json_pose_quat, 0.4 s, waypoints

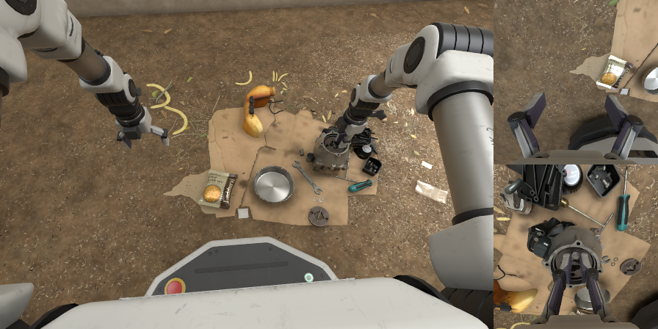R 609 -378 150, 0 0 -100, -99 -16 0, 15. L 563 248 271, 0 0 -100, 0 -100 0, 96. Camera 120 -6 900, 49 -4 -87, -8 -100 0
{"right": {"position": [0.609, -0.378, 0.150], "rotation": [0.000, 0.761, -0.649, -0.001], "gripper": 0.015}, "left": {"position": [0.563, 0.248, 0.271], "rotation": [0.001, -1.000, 0.000, 0.001], "gripper": 0.096}}

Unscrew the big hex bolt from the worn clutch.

{"right": {"rotation": [0.002, 0.748, -0.664, 0.000], "gripper": 0.030}, "left": {"rotation": [0.001, -1.000, 0.000, 0.000]}}
